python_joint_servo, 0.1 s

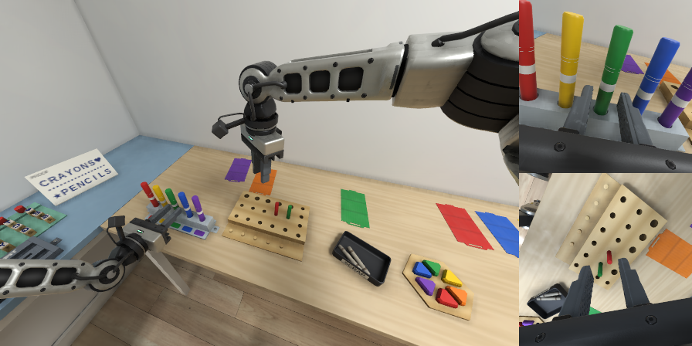R joints 109 4 -107 77 -68 81 -56, 460 31 231, 0 -1 -100, 83 56 0, 32. L joints 60 73 -120 110 -73 -55 -34, 443 310 71, 96 -23 -14, -23 -97 0, 31. Torso joints 433. Base. Head 5 40. Camera 125 7 515, 76 6 -65, 8 -100 0
right.servo_j([1.909, 0.073, -1.864, 1.335, -1.178, 1.409, -0.981])
right.gripper.move(0.032)
left.servo_j([1.043, 1.279, -2.096, 1.912, -1.270, -0.960, -0.588])
left.gripper.move(0.031)
torso.move(0.433)
base.move(0.000, 0.000, 0.000)
head.move(0.081, 0.701)

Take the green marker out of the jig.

left.servo_j([1.057, 1.235, -2.068, 1.870, -1.229, -0.930, -0.595])
